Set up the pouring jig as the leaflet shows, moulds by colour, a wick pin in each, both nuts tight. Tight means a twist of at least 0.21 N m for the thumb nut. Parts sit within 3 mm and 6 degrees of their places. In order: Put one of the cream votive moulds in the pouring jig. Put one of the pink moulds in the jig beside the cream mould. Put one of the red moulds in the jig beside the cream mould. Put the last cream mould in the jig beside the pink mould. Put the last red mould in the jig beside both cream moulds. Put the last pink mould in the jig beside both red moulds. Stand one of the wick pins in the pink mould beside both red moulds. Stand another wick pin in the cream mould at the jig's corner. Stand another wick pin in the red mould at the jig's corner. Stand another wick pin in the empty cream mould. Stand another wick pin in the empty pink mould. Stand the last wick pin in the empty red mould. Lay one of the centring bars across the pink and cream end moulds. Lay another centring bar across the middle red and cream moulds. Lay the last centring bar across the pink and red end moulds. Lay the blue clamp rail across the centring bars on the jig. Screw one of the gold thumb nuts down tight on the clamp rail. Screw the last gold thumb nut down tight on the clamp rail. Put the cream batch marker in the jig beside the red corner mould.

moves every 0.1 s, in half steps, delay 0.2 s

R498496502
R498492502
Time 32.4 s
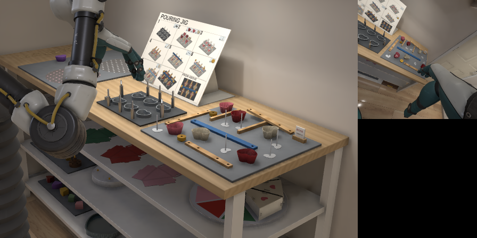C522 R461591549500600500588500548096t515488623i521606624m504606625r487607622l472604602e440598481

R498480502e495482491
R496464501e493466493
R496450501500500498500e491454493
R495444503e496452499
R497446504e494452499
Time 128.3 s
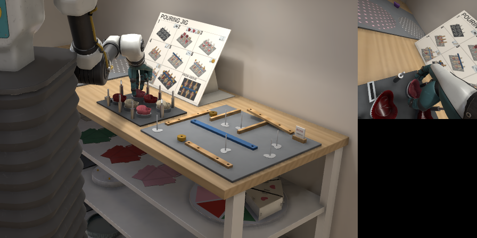C522 R464646690499600501519499598057t515511624i524583625m507583625r490540564l479540557e439596589

R535430471498490500500
R551446455498486500500
R558470452498484500500
R551494457498486500500
R539502465498488500500
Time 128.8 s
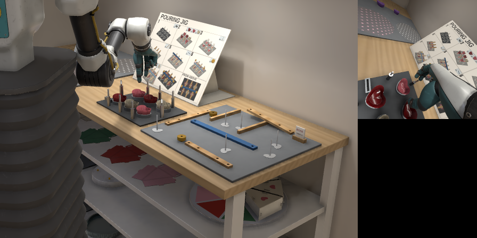C522 R470632685500600501513499599057t515511624i524583625m507583625r490540566l479539559e445598586

R522502477
R508498489
hold
hold
hold
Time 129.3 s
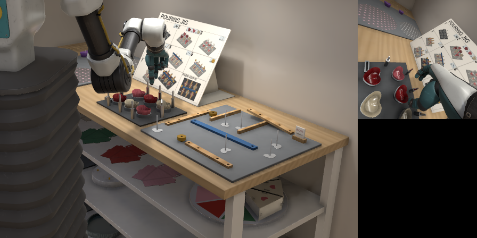C522 R479632677500600500505500600057t515511624i524583625m507583625r490540566l479539559e454599580

hold
Rt500499500i500501500m500499500
Rt500494501i498507501m499489497
Rt500486501i495515501m498474482
Rt500481499i494518499m499463460
Rt500483498i494514497m501474456
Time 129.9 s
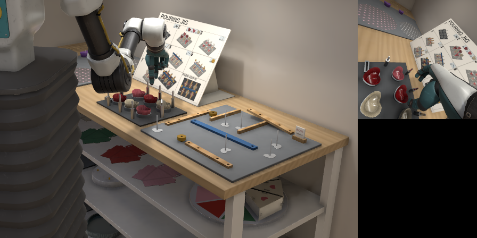C522 R479632678500600500505500600060t515507625i523588626m506576623r490540566l479539559e454599580

Ri496508497m501488470
hold
Rm500499496
hold
hold
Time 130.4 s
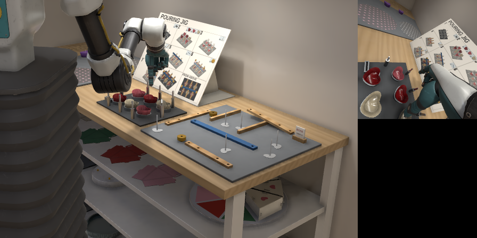C522 R479632678500600500505500600072t515488623i516606623m506543575r490540566l479539559e454599580

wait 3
R514492486500506500500t500513501i500485502
R535488471500514500500t500516501i500481502
R553488455500522500500t500515501i500483501
R565490445500528500500t500512500i500487500
R571492440500532500500t499514500i499487500
R571494440500532500500t499513500i499487500
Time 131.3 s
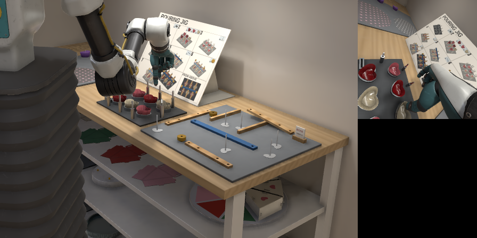C522 R486630673500600500514500599048t515502624i516588625m506543575r490540566l479539559e459600575

R571496440500532500500t500511500i500488500
R571498440500532498500t500509500i500488500
R573500440500532498500t500509500i500488500
R571502440500532500500t500509500i500495500
R571504440498532500500t500510500i500495500
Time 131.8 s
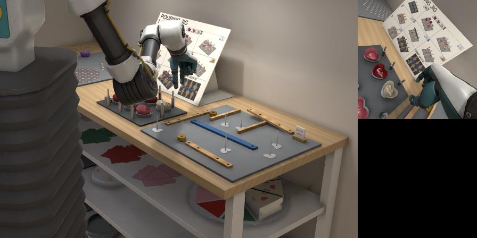C522 R505630657500600500541500591022t515520624i515570625m506543574r490540566l479539559e474599560

R571504440498532500500t501503499i501495499m500501499
R571506442500530500500t500503500i500497500m500501500
R571506442500530500500t500503499i500496499
R569508443500530498500t501508498i501493498m500500498r500500498l500501498
R564508447500530498500t500501500i500499500m500499500r499500500l500500501
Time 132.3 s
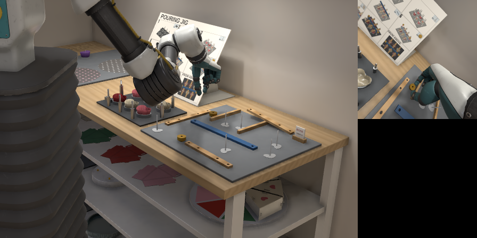C522 R524631642499600500565500576007t515530624i516560625m506544574r490540566l479539559e488591545

R553512453498526500500t501504499i501496499m500500499r500500499l500500499
R544514464498520500500t500498501i500502501m500500501r500500501l500500501
R527520478500512500500i499504501m500500501
R514522488500506498500
R501514496
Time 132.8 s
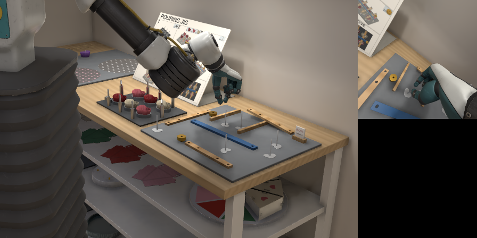C522 R540635629499600500581500559000t516535623i517555624m506544573r490540565l479539559e497583537

hold
R498496500
hold
hold
hold
hold
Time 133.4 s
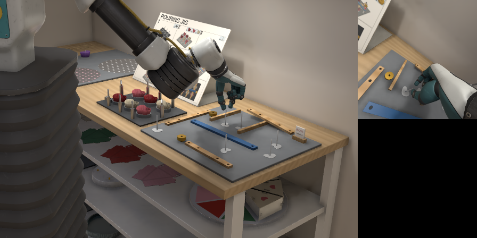C522 R542638628500600500583500556004t515533624i516560625m506543574r490540566l479539559e496583536

hold
R499496504
hold
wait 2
R494510499500502502500
R492522499
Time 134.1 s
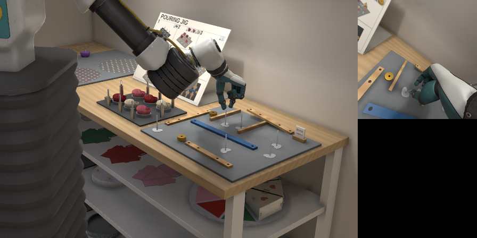C522 R542638628500600500583500556004t515533624i516560625m506543574r490540566l479539559e496584537

R494526499
R498520502
R498510502
hold
hold
